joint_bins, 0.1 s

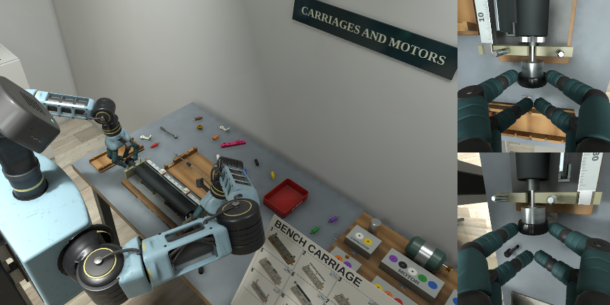R joints 98 28 -117 86 -62 76 -130, 437 -107 74, -33 9 -94, 94 0 -33, 34, tips 18 -26 131, 19 25 130, -19 8 125, -19 -8 125. L joints 89 79 -103 117 -98 68 -141, 432 314 78, 14 -9 -99, -99 0 -14, 31, tips 19 21 129, 19 -26 132, -19 -8 126, -19 8 126. Torso joints 703. Base. Camera -60 -666 1039, 54 52 -66, 71 -71 3

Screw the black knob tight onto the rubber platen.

131 131 126 137 121 122 134 108 128 126 128 128 131 128 128 134 129 128 122 129 128 128 128 128 128 128 128 103 128 132 128 128 125 128 128 122 129 128 134 129 128 128 128 128
